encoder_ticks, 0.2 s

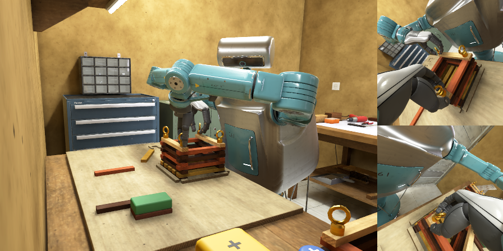R joints 128 29 -90 118 125 -56 -26, 372 8 143, 0 0 -100, -34 94 -1, 28, tips 14 26 124, 22 70 125, 4 68 125. L joints 126 44 -96 91 137 -82 -67, 505 155 142, 0 1 -100, 41 91 1, 28, tips 16 -28 124, 21 -69 125, 3 -72 125. Torso joints 134. Base. Camera 877 891 338, -46 -87 -18, -89 46 1
3507,2378,1023,3387,3475,1406,1755,28,14,26,124,22,70,125,4,68,125,3478,2546,959,3088,3602,1120,1288,28,16,-28,124,21,-69,125,3,-72,125,134,0,0,2048

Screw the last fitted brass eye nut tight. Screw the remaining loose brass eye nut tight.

3425,2298,1091,3262,3560,1222,1466,35,15,23,124,21,72,125,4,71,125,3545,2632,899,3227,3530,1302,1565,36,15,-23,125,21,-73,126,4,-73,125,134,0,0,2048
